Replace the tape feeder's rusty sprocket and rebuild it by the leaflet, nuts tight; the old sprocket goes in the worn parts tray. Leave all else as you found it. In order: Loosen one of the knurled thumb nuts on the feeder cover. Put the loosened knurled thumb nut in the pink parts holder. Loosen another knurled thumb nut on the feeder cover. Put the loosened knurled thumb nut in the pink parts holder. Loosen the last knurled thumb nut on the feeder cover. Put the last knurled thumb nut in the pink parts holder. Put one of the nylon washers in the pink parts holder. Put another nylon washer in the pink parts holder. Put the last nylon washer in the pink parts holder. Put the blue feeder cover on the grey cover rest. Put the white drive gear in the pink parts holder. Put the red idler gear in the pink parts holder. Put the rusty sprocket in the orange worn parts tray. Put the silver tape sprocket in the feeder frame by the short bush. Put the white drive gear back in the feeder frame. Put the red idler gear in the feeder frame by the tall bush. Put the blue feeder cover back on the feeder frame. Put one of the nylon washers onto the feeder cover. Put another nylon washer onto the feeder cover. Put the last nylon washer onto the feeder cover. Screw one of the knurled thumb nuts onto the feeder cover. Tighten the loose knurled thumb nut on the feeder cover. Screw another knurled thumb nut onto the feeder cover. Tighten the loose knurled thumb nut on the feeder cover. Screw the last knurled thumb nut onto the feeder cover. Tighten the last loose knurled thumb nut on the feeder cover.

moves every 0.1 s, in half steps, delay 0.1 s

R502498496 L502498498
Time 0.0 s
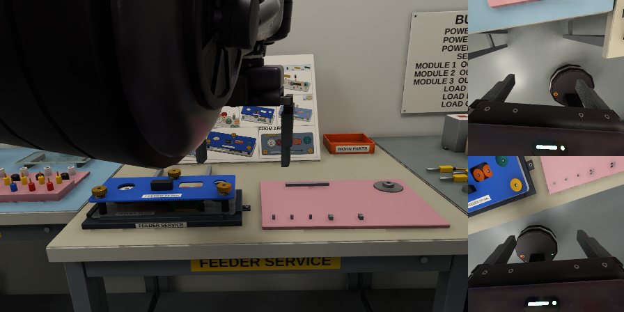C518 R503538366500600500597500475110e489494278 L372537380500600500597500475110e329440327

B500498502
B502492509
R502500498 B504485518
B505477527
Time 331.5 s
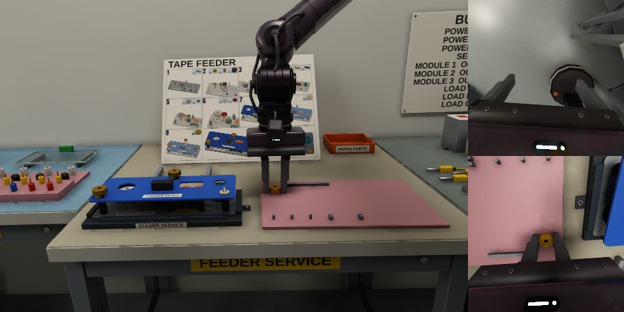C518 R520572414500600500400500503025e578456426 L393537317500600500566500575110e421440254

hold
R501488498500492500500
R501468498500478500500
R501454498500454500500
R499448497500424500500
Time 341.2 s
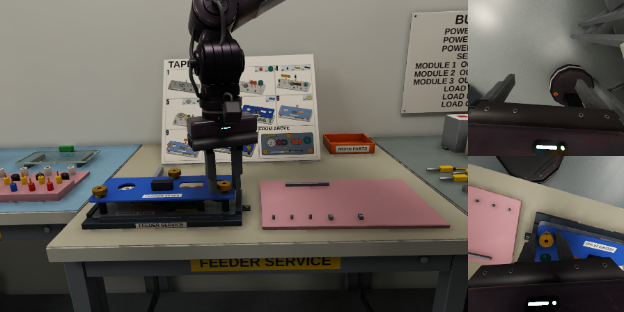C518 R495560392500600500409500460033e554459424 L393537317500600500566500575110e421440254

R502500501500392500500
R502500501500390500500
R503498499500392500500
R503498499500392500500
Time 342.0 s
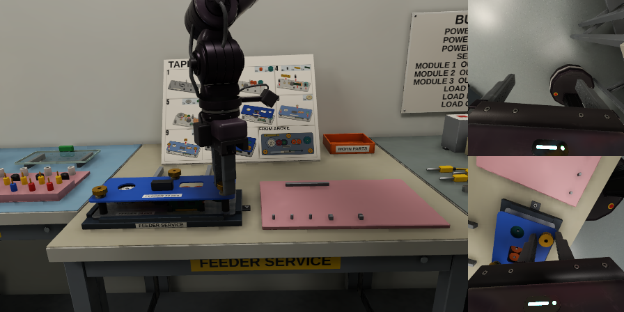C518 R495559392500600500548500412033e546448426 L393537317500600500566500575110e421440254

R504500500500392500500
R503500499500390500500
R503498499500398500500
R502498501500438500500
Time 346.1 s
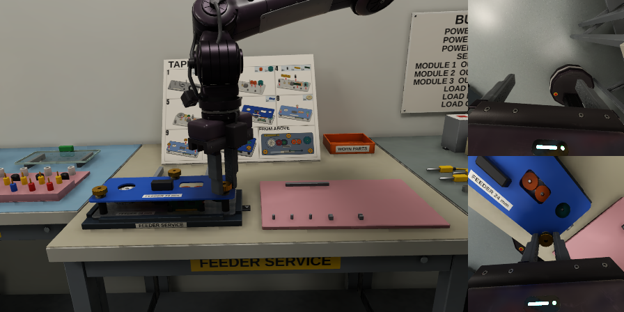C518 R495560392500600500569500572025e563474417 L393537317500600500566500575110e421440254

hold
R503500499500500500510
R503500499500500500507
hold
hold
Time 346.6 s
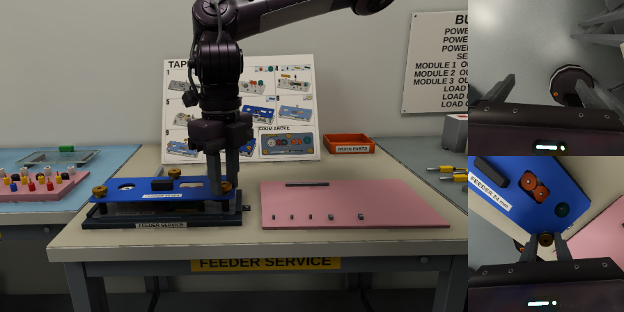C518 R495560392500600500570500571034e563474417 L393537317500600500566500575110e421440254

R503498499500492500500
R503498499500452500500
R502498501500412500500
R502498501500394500500e486476515
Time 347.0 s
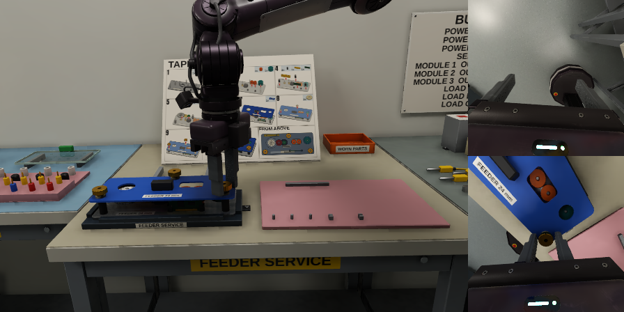C518 R495560392500600500550500587032e562473417 L393537317500600500566500575110e421440254

R502498501499392502500
R503498499499390502500
R503498499500390500500
R503498499500390500500
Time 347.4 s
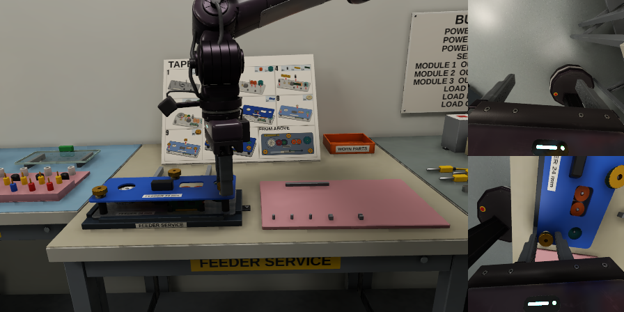C518 R495560392500600500470500595032e560469420 L393537317500600500566500575110e421440254

R503500499500390500500
R502500501502392501500e481476512
R502498501502392501500
R503498499500390500500
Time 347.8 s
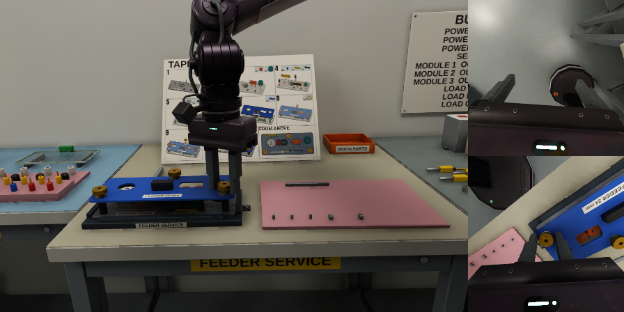C518 R495560392500600500409500542032e557464422 L393537317500600500566500575110e421440254

R503498499500390500500
R503498499500390500500
R503498499500390500500
R501498498500390500500e479474508
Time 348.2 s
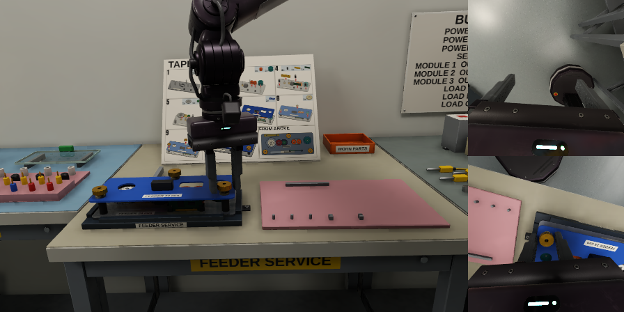C518 R495560392500600500408500461032e555460424 L393537317500600500566500575110e421440254

R503500499500390500500
R502500501500390500500
R502498501500392500500
R503498499500392500500
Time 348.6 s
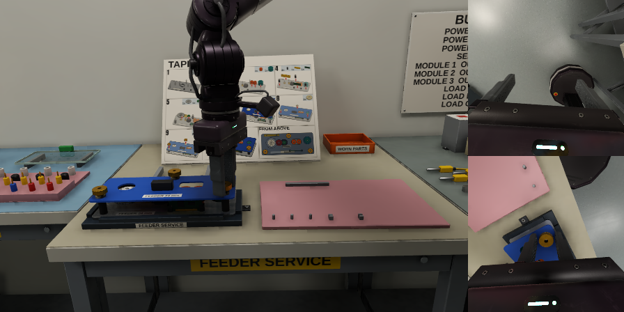C518 R495560392500600500467500406032e551454426 L393537317500600500566500575110e421440254

R503498499500390500500e477472502
R503498499500390500500
R503498499500390500500
R503500499498390499500
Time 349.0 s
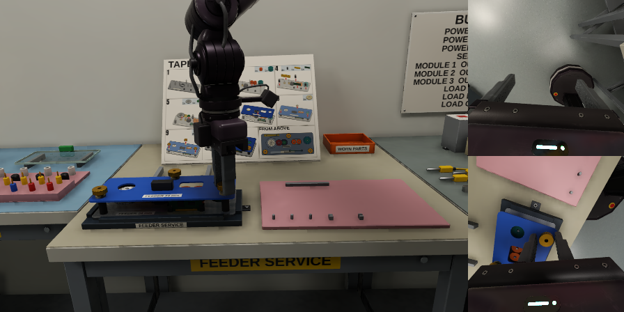C518 R495560392500600500548500412032e546449426 L393537317500600500566500575110e421440254

R502498501500392500500
R503498499500390500500e471466498
R503500499500398500500
R502500501500438500500
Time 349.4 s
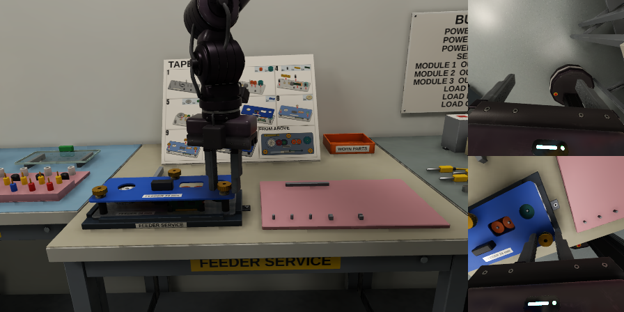C518 R495560392500600500594500466032e541443426 L393537317500600500566500575110e421440254

R503498499500478500500
hold
hold
R503500502500502500468
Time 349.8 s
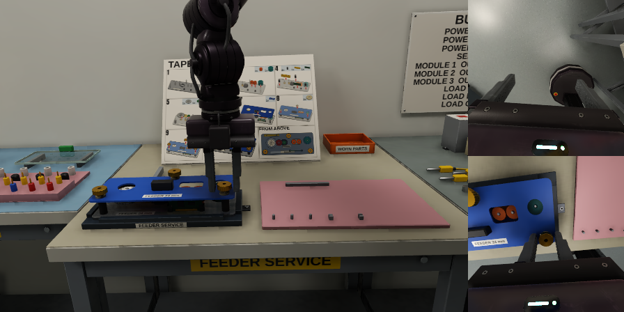C518 R495560392500600500600500494032e539440426 L393537317500600500566500575110e421440254

hold
hold
R503498499
hold
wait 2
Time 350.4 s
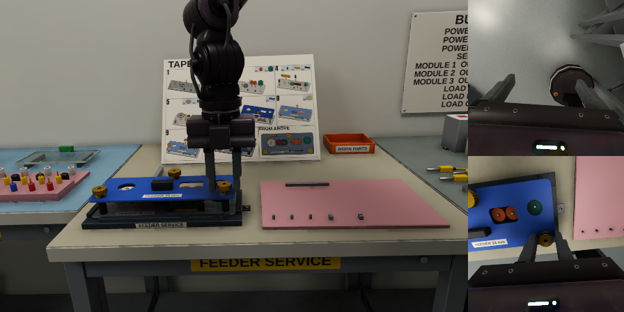C518 R495560392500600500600500494032e539440426 L393537317500600500566500575110e421440254

hold
hold
hold
R503500499500506500500
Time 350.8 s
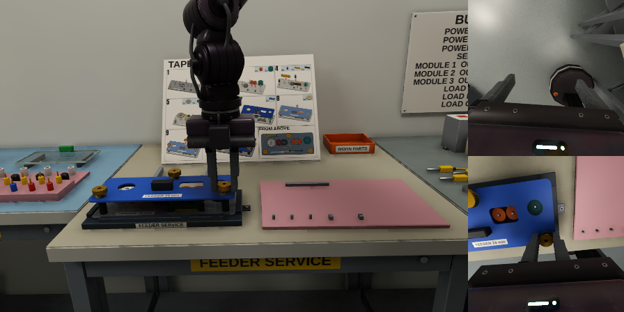C518 R495560392500600500600500493024e539440426 L393537317500600500566500575110e421440254

R503500499500546500500
R503500499499588502500
R503500499499606502500
R503500499500608500500
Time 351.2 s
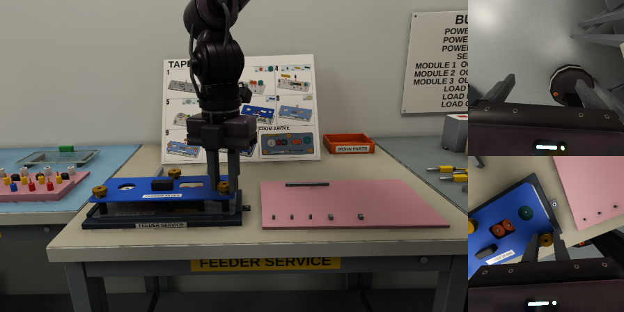C518 R495560392500600500587500451024e542443426 L393537317500600500566500575110e421440254

R503500499500610500500
R503500499499610502500
R503500499499610502500
R503500499500610500500e514522497
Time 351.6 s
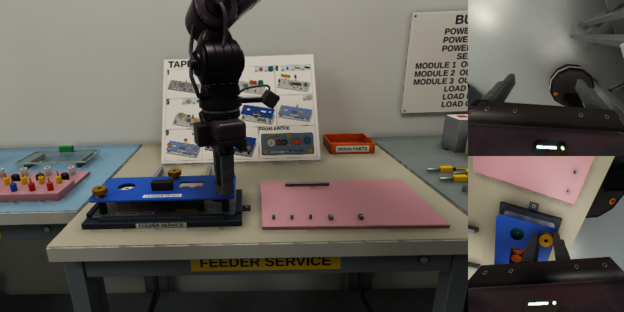C518 R495560392500600500523500403024e547450426 L393537317500600500566500575110e421440254

R503500499500610500500
R503500499500610500500
R503500499500608500500
R503500499500610500500
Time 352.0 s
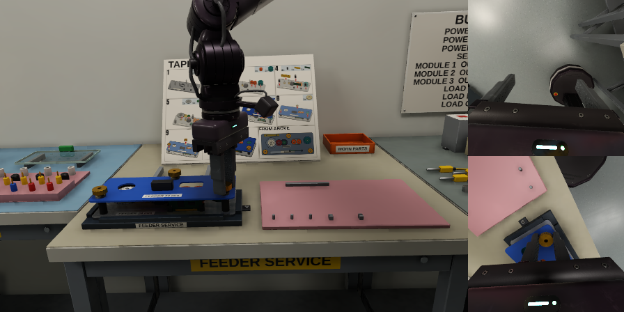C518 R495560392500600500443500418024e551455426 L393537317500600500566500575110e421440254

R503500499500610500500
R503500499500610500500
R503500499500610500500e509518494
R504500500500610500500
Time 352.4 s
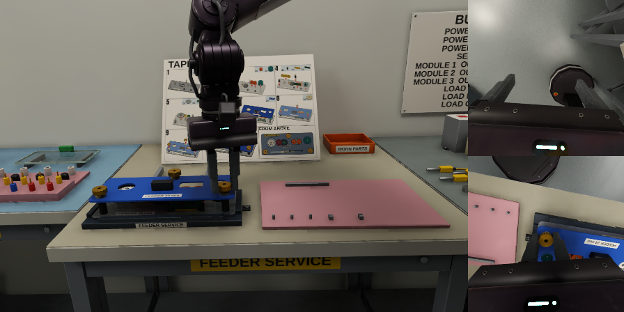C518 R495560392500600500401500487024e555461424 L393537317500600500566500575110e421440254

R504500500500608500500
R504500500500608500500
R504500500500610500500
R504500500500610500500
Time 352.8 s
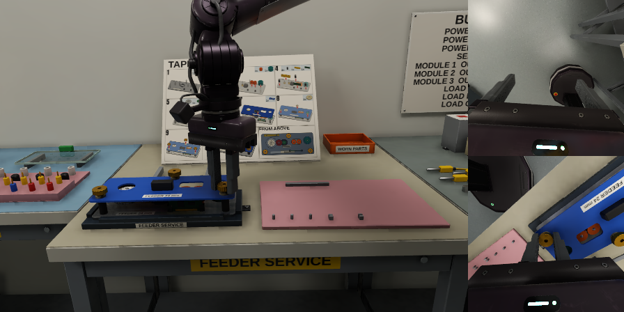C518 R495560392500600500423500564024e558465422 L393537317500600500566500575110e421440254

R504500500500610500500e506516490
R504500500500610500500
R504500500500610500500
R504500500500610500500
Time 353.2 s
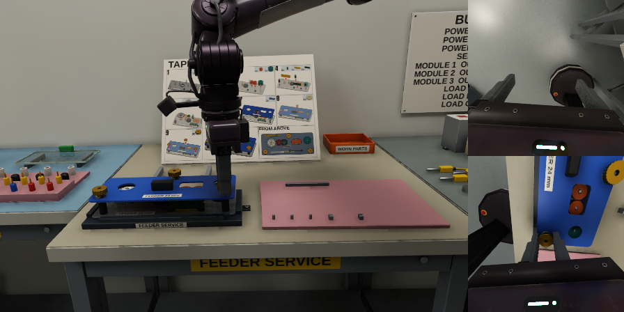C518 R495560392500600500497500600024e560469420 L393537317500600500566500575110e421440254

R504500500500610500500
R504500500500602500500
R504500500500562500500
R504500500500522500500
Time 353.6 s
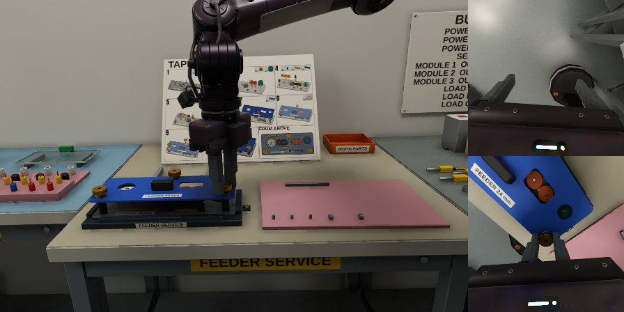C518 R495560392500600500567500574024e563474416 L393537317500600500566500575110e421440254

hold
hold
R504500500500498500510
R504500500500498500508
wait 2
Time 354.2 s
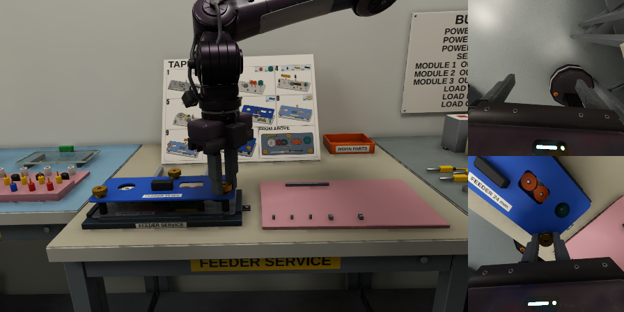C518 R495560392500600500570500571024e563474416 L393537317500600500566500575110e421440254

hold
hold
R501498498500492500500e492492505
R501498498500454500500e489486510
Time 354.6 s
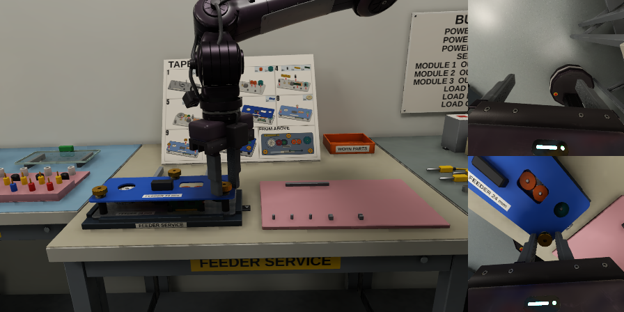C518 R495560392500600500570500572032e563474416 L393537317500600500566500575110e421440254

R500498500500412500500
R503500499500394500500
R503498499499390502500
R503498499499390502500
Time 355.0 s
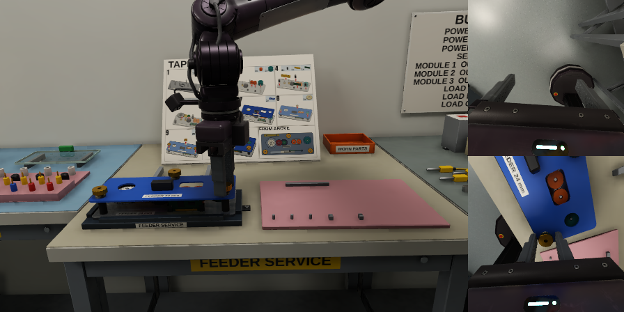C518 R495560392500600500522500598032e561471418 L393537317500600500566500575110e421440254

R503498499500390500500
R503500499500390500500e481478512
R500498500502390501500
R502498501502390501500
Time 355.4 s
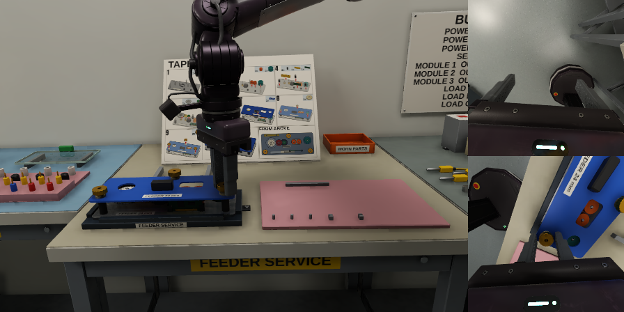C518 R495560392500600500442500582032e559467421 L393537317500600500566500575110e421440254

R503498499500392500500
R504500500500392500500
R503500499500390500500e480476509
R503498499500390500500
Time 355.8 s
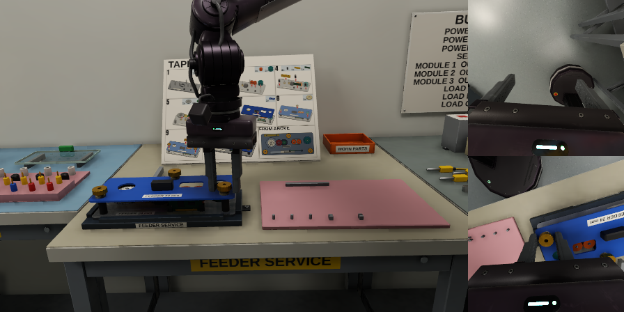C518 R495560392500600500401500512032e556463423 L393537317500600500566500575110e421440254

R503498499500390500500
R503498499500390500500
R502498501500390500500
R503498499500390500500e475472506
